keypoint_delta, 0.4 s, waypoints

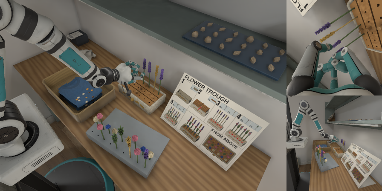R -8 595 671, 72 38 58, -65 9 75, 39, tips 0 -22 146, -10 3 116, 18 25 146, -18 25 147, 21 7 90. Base. Camera 847, 1 76 65, 100 -2 0

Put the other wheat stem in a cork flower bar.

R551455345474496549446505528t500500500i498501496m500500500r500500500l499500503 B500500500
